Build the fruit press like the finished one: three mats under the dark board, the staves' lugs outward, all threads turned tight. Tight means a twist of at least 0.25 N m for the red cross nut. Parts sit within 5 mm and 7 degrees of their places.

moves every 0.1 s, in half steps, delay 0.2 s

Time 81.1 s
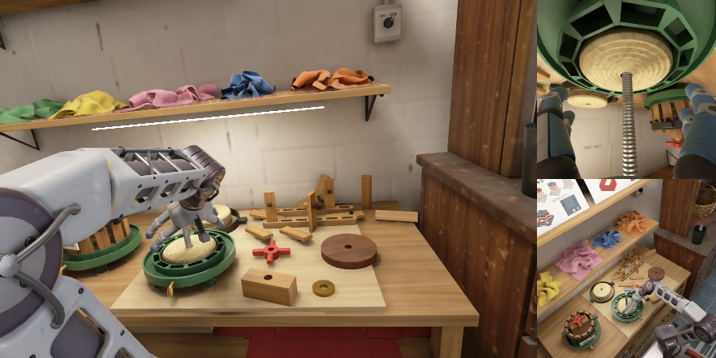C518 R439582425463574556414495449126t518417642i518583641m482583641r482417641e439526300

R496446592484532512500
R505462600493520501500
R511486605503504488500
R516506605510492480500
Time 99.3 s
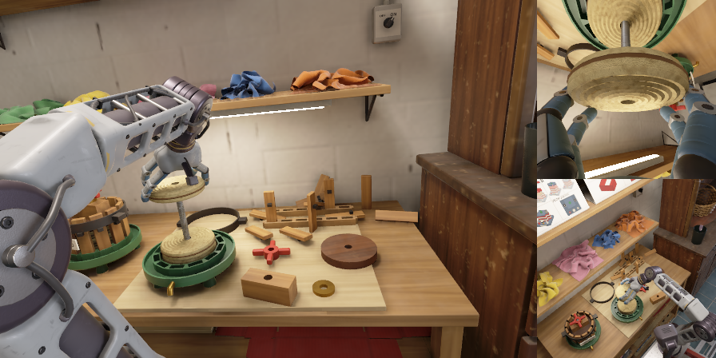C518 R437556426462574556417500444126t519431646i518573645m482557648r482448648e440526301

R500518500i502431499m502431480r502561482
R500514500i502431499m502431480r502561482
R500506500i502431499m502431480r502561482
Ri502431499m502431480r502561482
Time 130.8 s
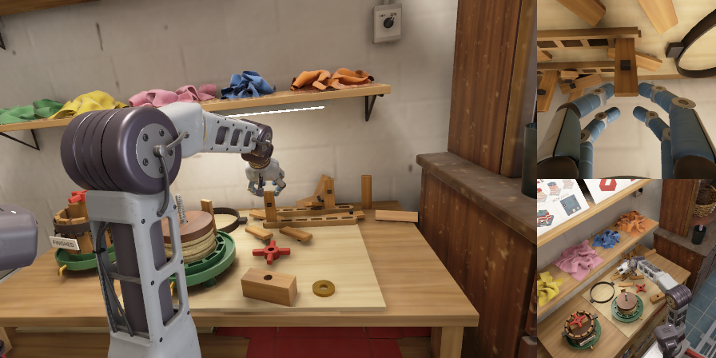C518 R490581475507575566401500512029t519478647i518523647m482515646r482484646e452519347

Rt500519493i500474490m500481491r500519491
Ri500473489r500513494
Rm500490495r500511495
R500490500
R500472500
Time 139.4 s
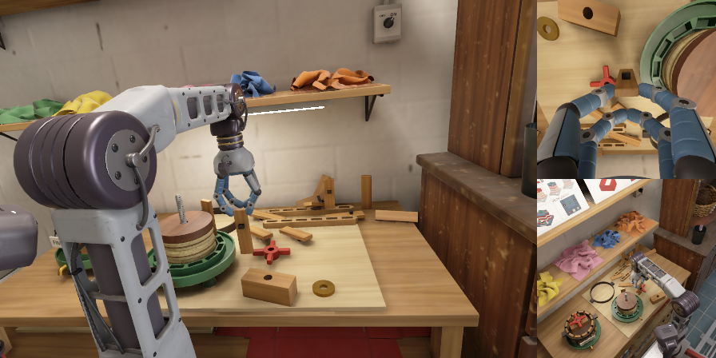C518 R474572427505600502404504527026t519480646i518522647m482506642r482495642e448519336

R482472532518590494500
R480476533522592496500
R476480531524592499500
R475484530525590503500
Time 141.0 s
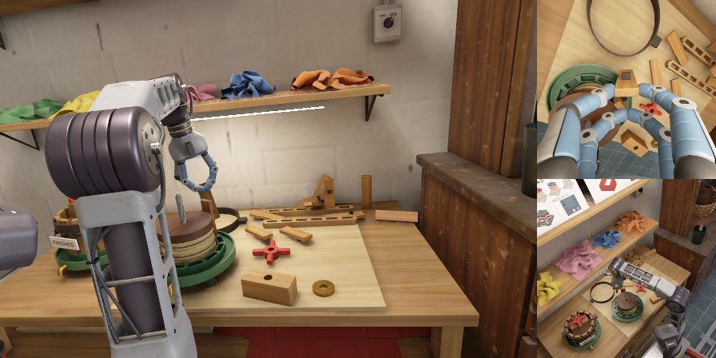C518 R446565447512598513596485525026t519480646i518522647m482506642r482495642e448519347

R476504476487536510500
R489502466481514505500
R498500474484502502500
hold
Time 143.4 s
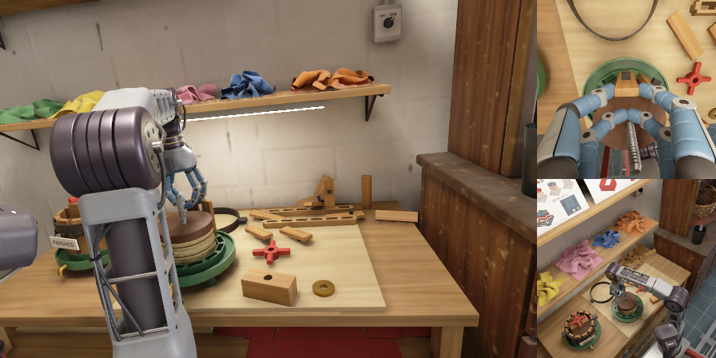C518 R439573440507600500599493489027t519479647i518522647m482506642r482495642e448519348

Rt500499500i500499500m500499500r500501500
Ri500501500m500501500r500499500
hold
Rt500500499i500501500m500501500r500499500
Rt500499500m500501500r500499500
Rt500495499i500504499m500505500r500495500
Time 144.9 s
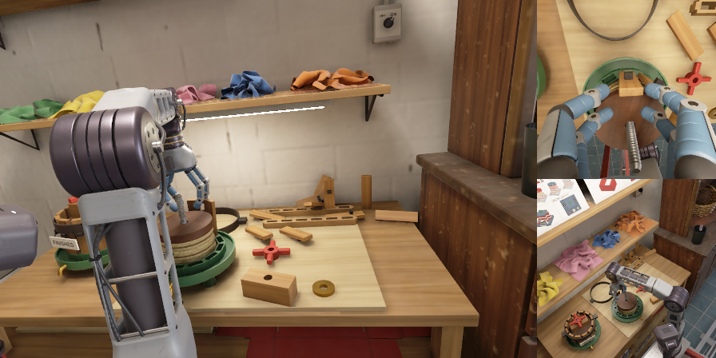C518 R439571439507600500599493489045t519471646i518532646m482528647r482472646e448519348

R533480497521552517500i500498500
R545494496526564523500i500498500
R552502495527570527500
R556508497523572530500
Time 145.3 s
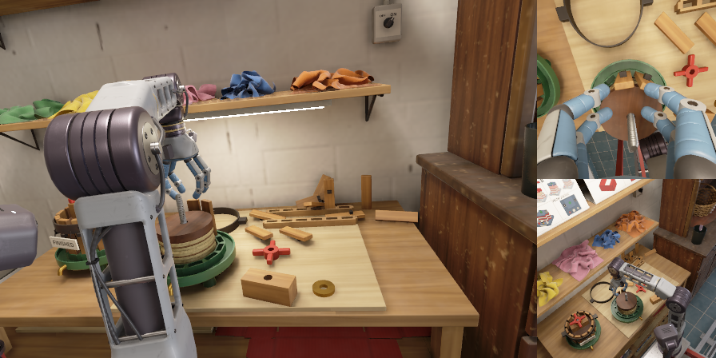C518 R443565439500600509593503464044t519471646i518531646m482528647r482471646e449519340

R560514499520572535500
R564520501520570538500
R567526501516570540500
R568532503513568543500
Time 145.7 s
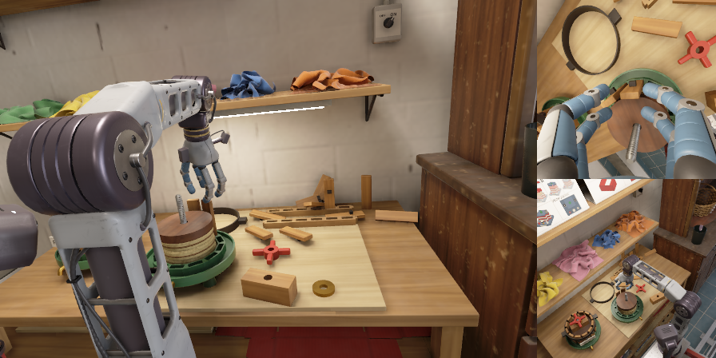C518 R454567440487595528560530426043t519471646i518530646m482529647r482471646e447519329

R568536503510566548500
R568540503509564551500
R566544504506562553500
R564548504503560556500
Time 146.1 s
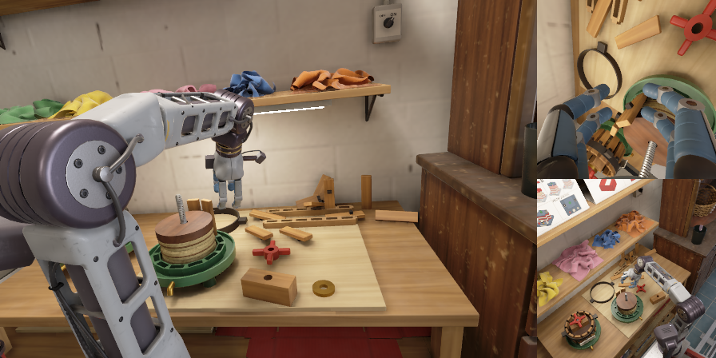C518 R467573441474585545508548413043t519471646i518530646m482529647r482471646e443519328

R559552504498558560500
R554556504496554564500
R549560505495552565500
R546564504493550566500
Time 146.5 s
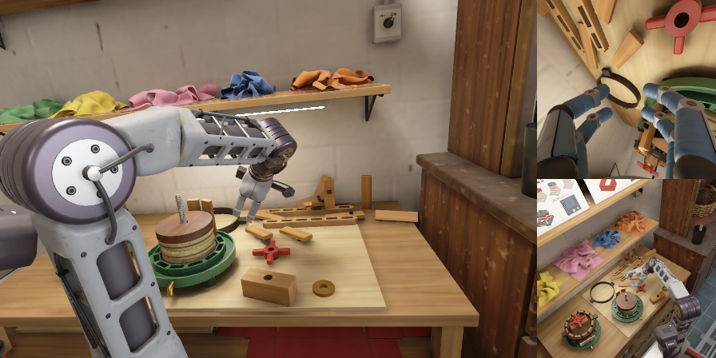C518 R479583442464572559453541422043t519471646i518530646m482529647r482471646e445519335

R541564504491542560500
R530562502494530548500
R516546501495516529500
R506524501497506512500
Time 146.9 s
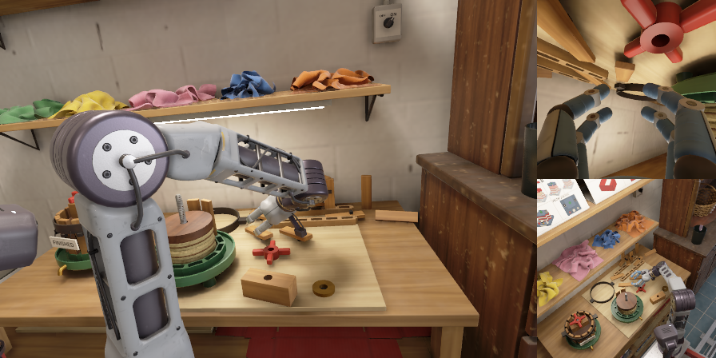C518 R488595443456557569419508442043t519471646i518530646m482529647r482471646e454519344

R501506502500502503500
hold
hold
hold
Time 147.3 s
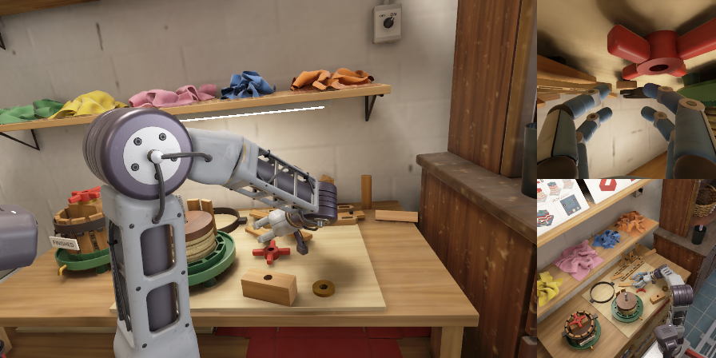C518 R489599444454554571416499446043t519471646i518530646m482529647r482471646e456519346

R490504510499500498500
R482510522499502498500
R480514526
R484516522
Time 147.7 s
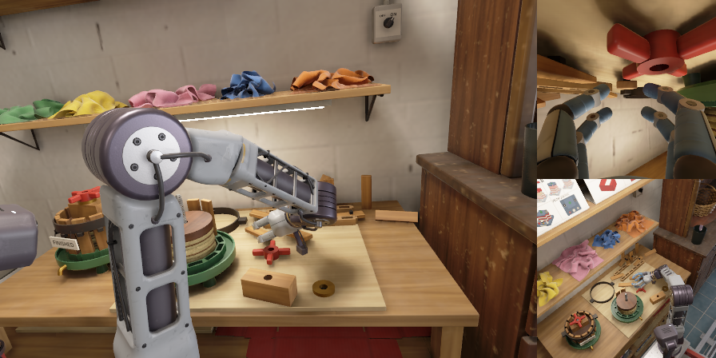C518 R488600445455554571416500446043t519471646i518530646m482529647r482471646e456519346

hold
R497504505
hold
hold
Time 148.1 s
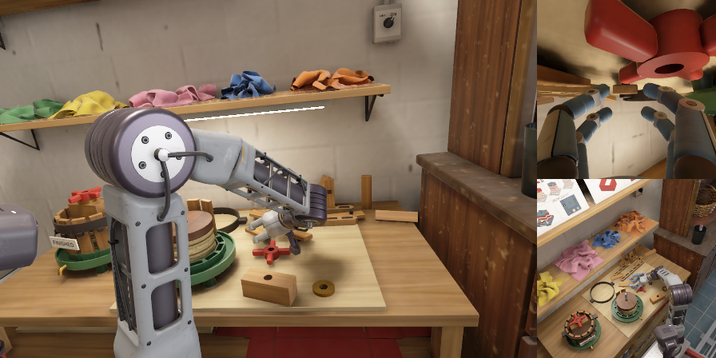C518 R485602449456554571415500447043t519471646i518530646m482529647r482471646e457519347

Rt500501500i500499500m500498500r500501500
Rt500505500i500495500m500495500r500505500
Rt500508500i500492500m500492500r500508500
Rt500510500i500489500m500489500r500511500
Rt500511500i500489500m500489500r500511500
Rt500502499i500496499m500496499r500504499
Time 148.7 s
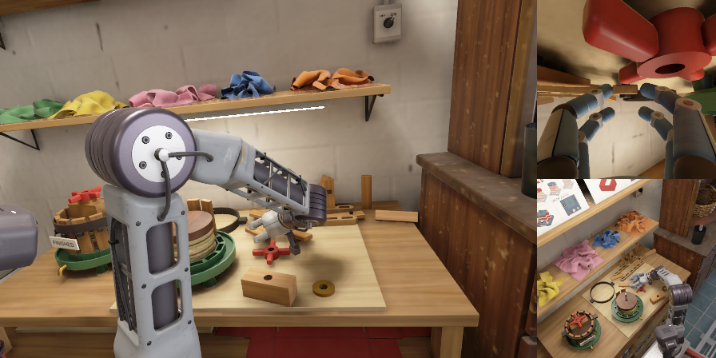C518 R485602449456554571415500447030t519478646i518523647m482521647r482478647e457519347

Rt500507497i500487495m500491496r500509496
Rt500513494i500478490m500485492r500515492
Rt500515494i500478491m500484492r500516492
Rt500518493i500477491m500487494r500513494
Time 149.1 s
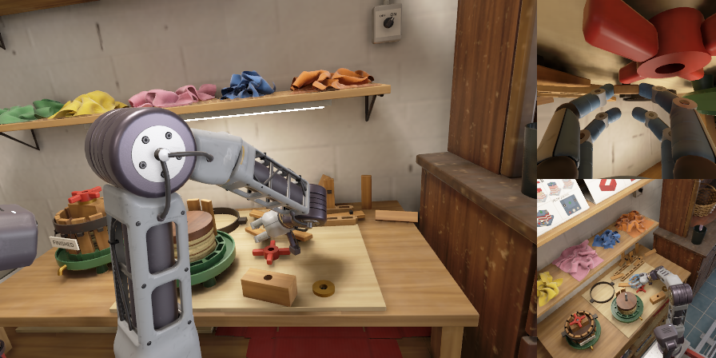C518 R485602449456554571415500447027t519478646i518521646m482510643r482489643e457519347

R500498500m500492497r500508497
R500482500
R500462500502498499500
R494440502506492488500
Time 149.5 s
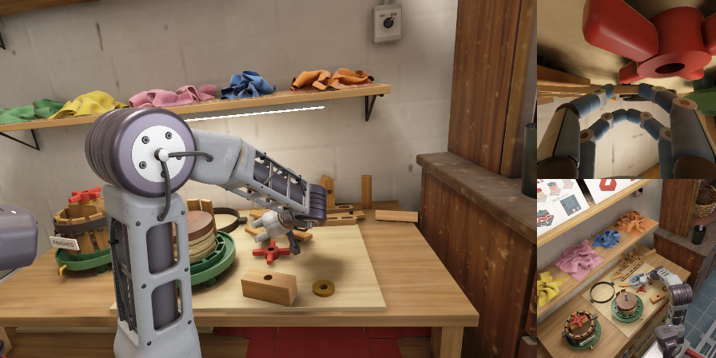C518 R485601449455554571415500447026t519479646i518521646m482506641r482494641e457519347

R485428507510482474500
R472424509518468455500
R463428511524456440500
R454436513527448433500
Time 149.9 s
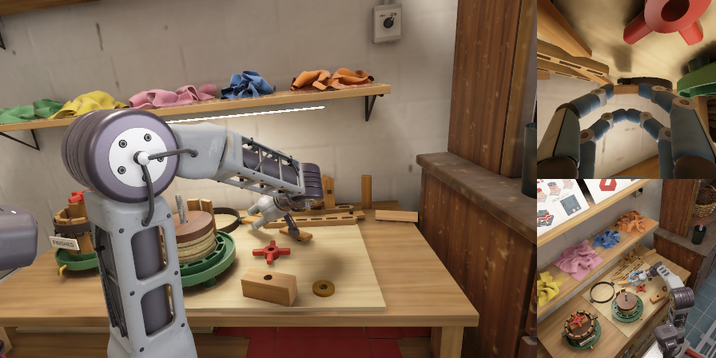C518 R482588450456557570424518438026t519479646i518521646m482506641r482494641e451519341

R451442513525448432500
R449448512525446432500
R443452511525446432500
R440460511525444432500
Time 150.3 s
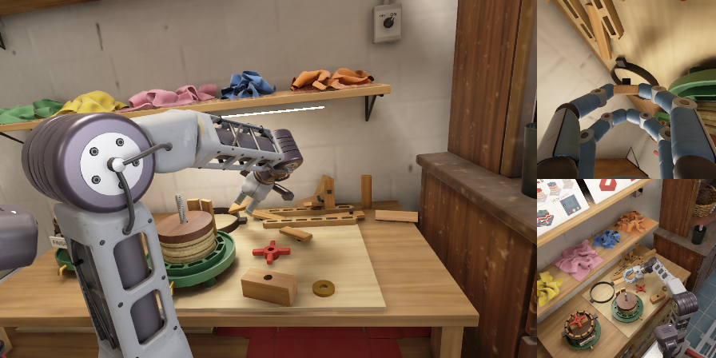C518 R473576452461565565469558424026t519479646i518521646m482506641r482494641e446519335

R435462508524444433500
R432466507521442433500
R428470505520442434500
R427476504515440435500
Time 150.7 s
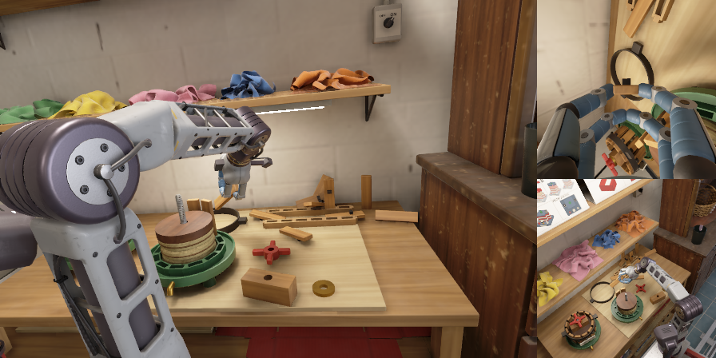C518 R460569454468572562530570435026t519479646i518521646m482506641r482494641e444519328

R427482501512440437500
R426488499509436437500
R428494498506434439500
R429498497501434443500
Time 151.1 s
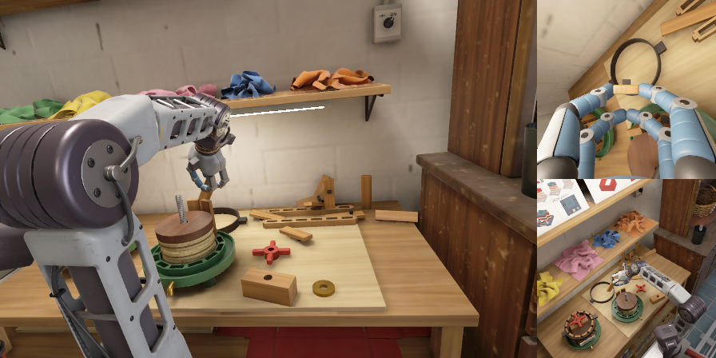C518 R446565454477579557581548466026t519479646i518521646m482506641r482494641e447519325

R433502492499434447500
R436508484496432450500
R445512475493432455500
R464514460492442463500
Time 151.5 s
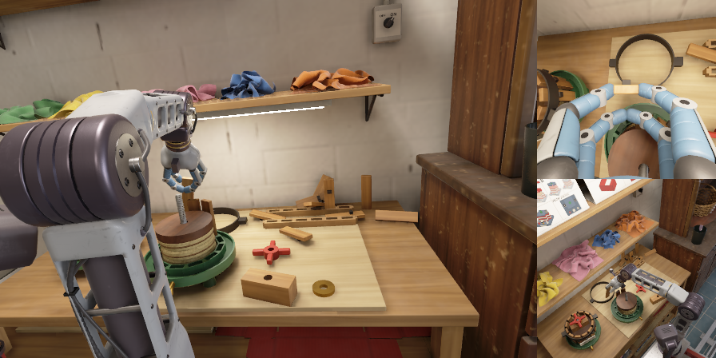C518 R432565452485586548599512510026t519479646i518521646m482506641r482494641e450519329

R485514445493458475500
R506512442497476487500
R515510451
R514504469
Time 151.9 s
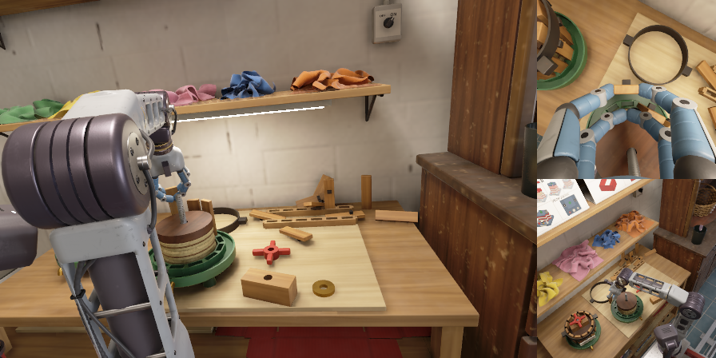C518 R428568442489591540591494540026t519479646i518521646m482506641r482494641e451520325

hold
hold
hold
R503504495497500500500
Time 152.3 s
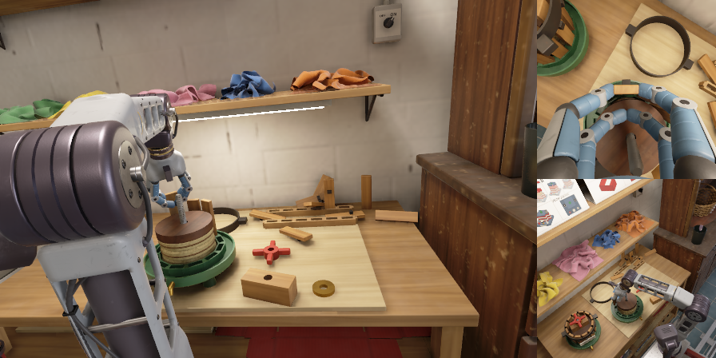C518 R430569438488591540591494541026t519479646i518521646m482506641r482494641e452520321

R508508491
R507508492
hold
R500502500
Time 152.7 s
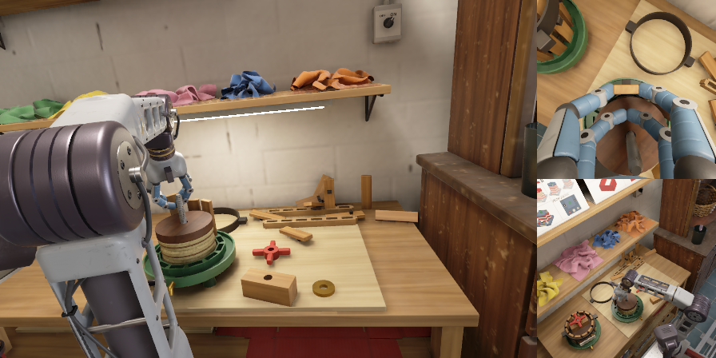C518 R431570437488591539591494541026t519479646i518521646m482506641r482494641e452520320

R500504500
R500506500
R500506500
R500510500
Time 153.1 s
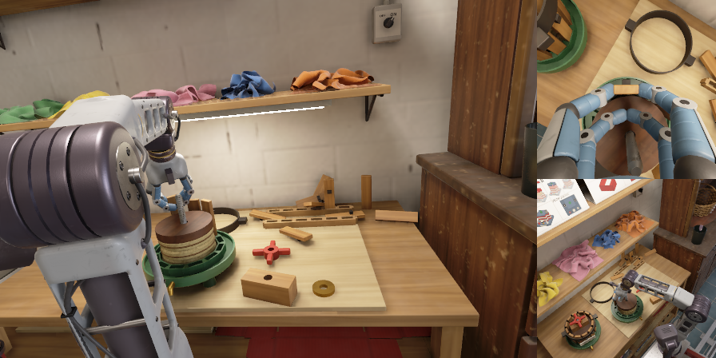C518 R431571437488591539591494541026t519479646i518521646m482506641r482494641e452520320

R500516500
R501514502
R501510502
hold
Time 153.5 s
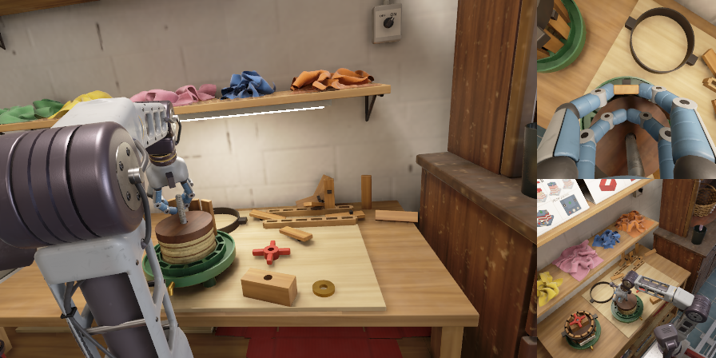C518 R431574437488591539591494541026t519479646i518521646m482506641r482494641e452520320

hold
hold
Rt500509497i500488496m500496498r500504498
Rt500500501i500499500m500499500r500501500
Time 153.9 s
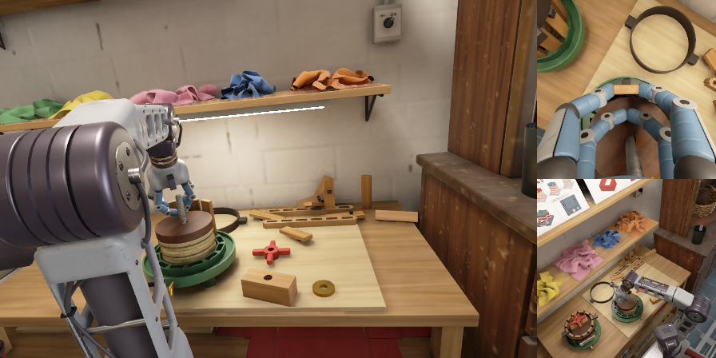C518 R431574437488591539591494541026t519479646i518521646m482506641r482494641e452520320

Rt500499500i500501500m500501500r500499500
hold
Rt500500499i500501500m500501500r500499500
Rt500499500m500501500r500499500
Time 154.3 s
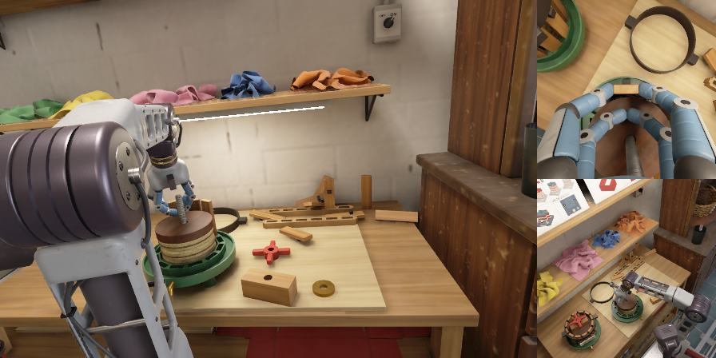C518 R431574437488591539591494541030t519477647i518523646m482507642r482492642e452520320

Rt500495500i500504500m500505501r500495501
Rt500493500i500508500m500516503r500485503
Rt500495500m500518504r500483504
Rm500515503r500485503
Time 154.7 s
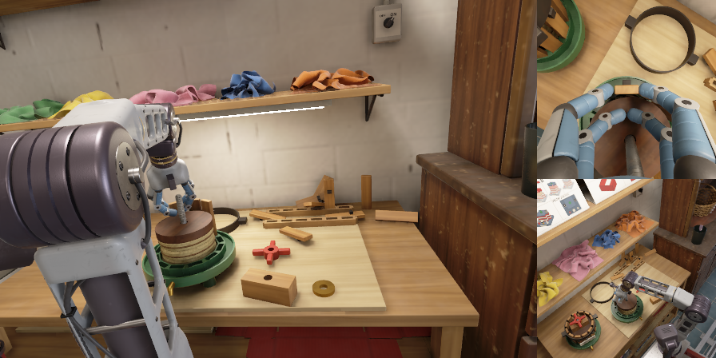C518 R431574437488591539591494541038t519473647i518526646m482512643r482487643e452520320

Ri500503500m500509502r500491502
Ri500501500m500505501r500495501
R499488498r500496501
R499466498r500496501
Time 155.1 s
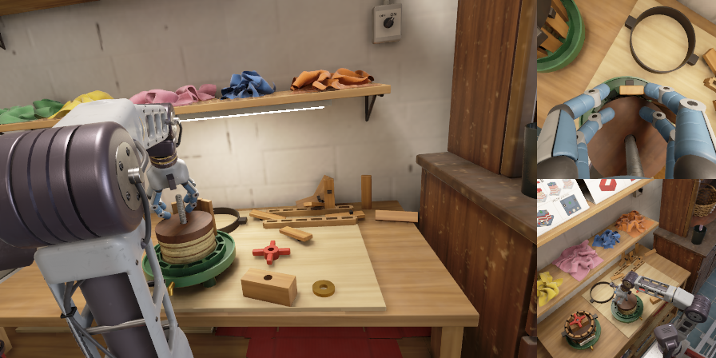C518 R431574437488591539591494541045t519471647i518531646m482527646r482474646e452520320

R506448498499510506500
R524446499501524514500i500499500m500501500r500499500
R547460499501544527500i500498500
R570480499500560538500r500501500
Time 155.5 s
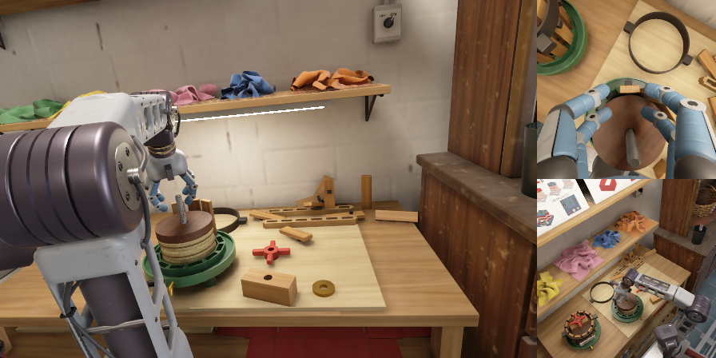C518 R433566437487591540594498534045t519471647i518531646m482528646r482470647e451520319

R583498499498570547500
R588510500497572551500
R587516498495572552500
R587520501492570552500
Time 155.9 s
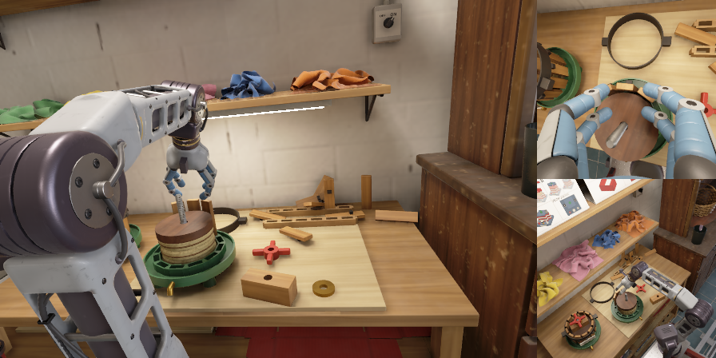C518 R448564436479586547595529490043t519471647i518530646m482529646r482471647e445521316

R586524499491568553500
R587528501489566554500
R587532498489566557500
R587534498486564559500
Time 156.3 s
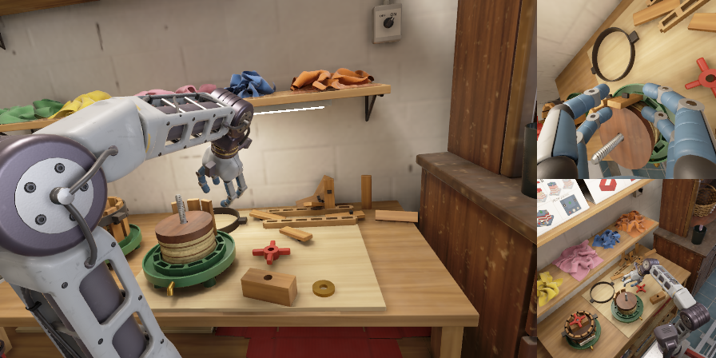C518 R465568437471580553562558447043t519471647i518530646m482529646r482471647e439521321

R586536499484562561500
R586540499483560559500
R586544499481558560500
R586548499481556563500
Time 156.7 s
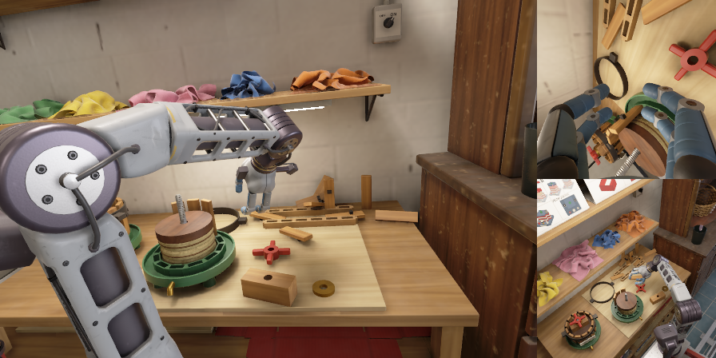C518 R483575437464572560505566425043t519471647i518530646m482529646r482471647e442519331

R586550499479556564500
R584552498478554566500
R584556500476550567500
R584564500474548568500
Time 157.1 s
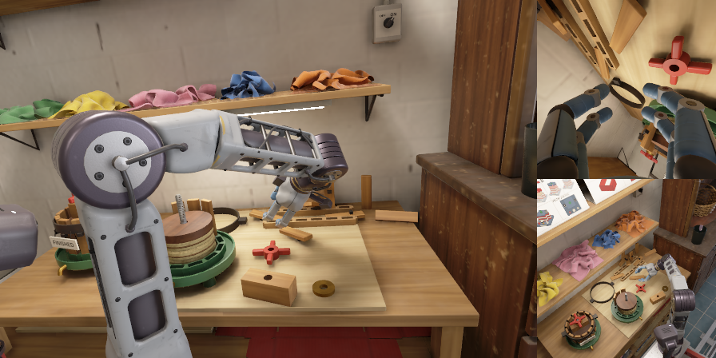C518 R500585437458563565449543426043t519471647i518530646m482529646r482471647e454519343

R573564499477542558500
R553558499483530544500
R530540499490516526500
R513520500
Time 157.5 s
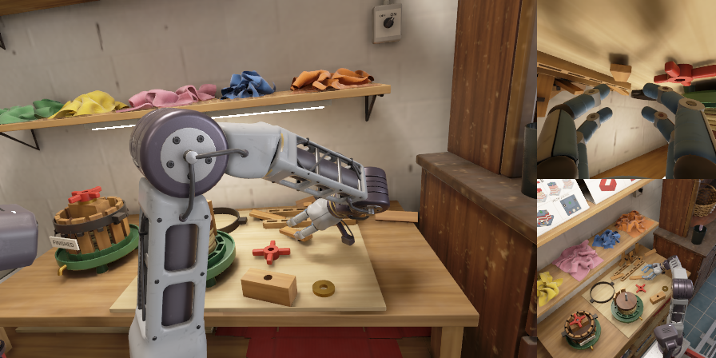C518 R514597437453555569419505441043t519471647i518530646m482529646r482471647e471522352

R503504500498502501500
hold
hold
hold
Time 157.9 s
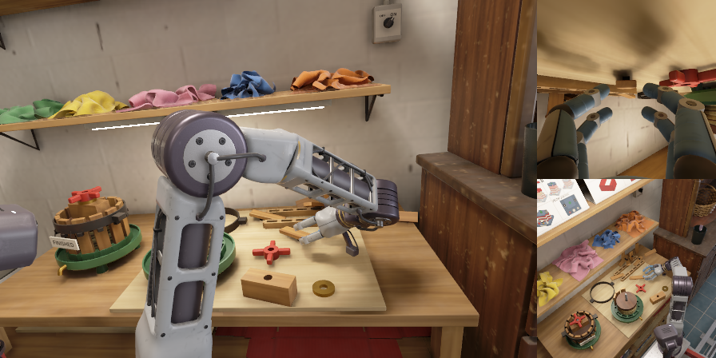C518 R516599437452554570417499444043t519471647i518530646m482529646r482471647e473522353

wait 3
R492506509
R483512521499502498500
R481516525
R486514521
R491510512
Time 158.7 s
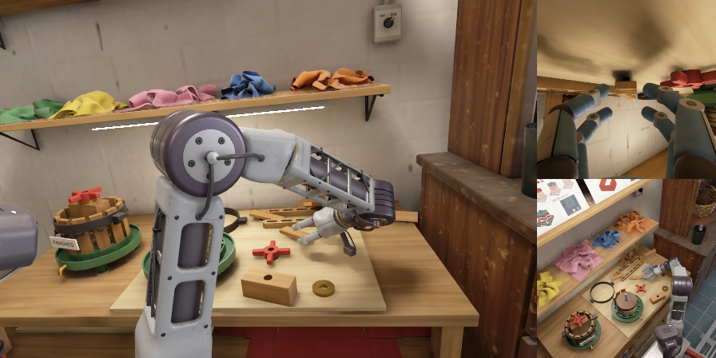C518 R514601440453554570417500444043t519471647i518530646m482529646r482471647e472522353

hold
hold
R500500500
Rt500502500i500499500m500499500r500502500
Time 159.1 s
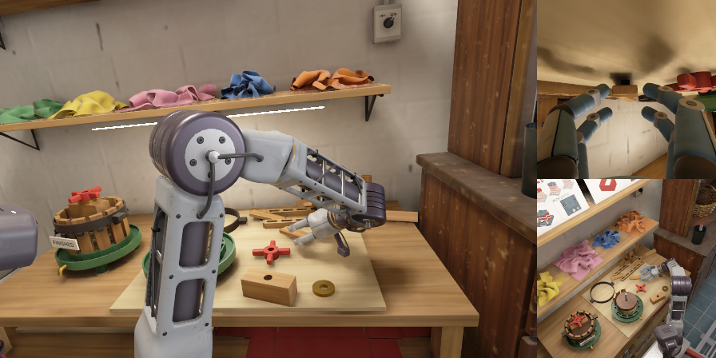C518 R512602442453555570417500444043t519471647i518530646m482529646r482472647e473522354

Rt500505500i500495500m500495500r500505500
Rt500509500i500492500m500492500r500508500
Rt500510500i500489500m500489500r500510500
Rt500511500i500489500m500489500r500511500
Rt499500500i500501500m500495500r500505500
Rm500495500r500505500
